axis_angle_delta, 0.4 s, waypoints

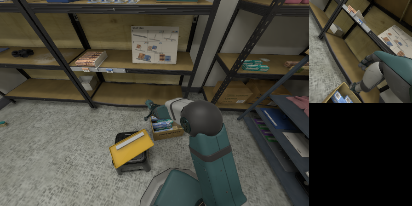R 399 557 471, 19 26 -95, 49 81 32, 57, tips 15 11 125, 21 83 126, 4 83 126. Base. Head 35 49. Camera 4 219 1129, 54 38 -75, 58 -81 0

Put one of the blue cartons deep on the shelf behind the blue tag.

position: 6.6 -3.6 -14.8; rotation: -0.47 0.44 -0.77 9.5; gripper: 5.7; thumb: 0.0 0.0 0.0; index: 0.0 0.1 0.0; middle: 0.0 0.1 0.0
base: 0.0 0.0 0.0
head: -0.1 0.0
